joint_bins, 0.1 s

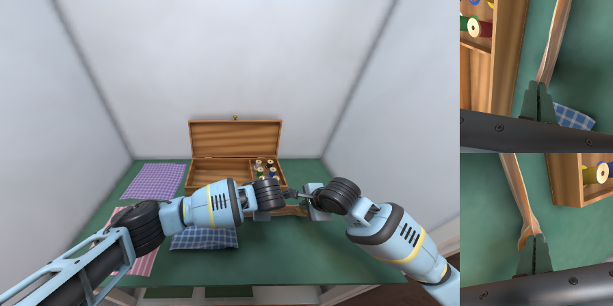R joints 43 44 -33 120 35 -91 -47, 481 -274 102, 45 0 -89, 89 1 45, 1. L joints 77 -3 -78 86 32 -96 -10, 480 -93 107, 45 1 -89, -89 0 -45, 2. Torso joints 476. Base. Head 0 38. Camera 152 0 609, 79 0 -62, 0 -100 0

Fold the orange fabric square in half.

124 130 128 131 125 130 130 0 126 129 126 131 125 127 131 1 128 128 128 128 128 128
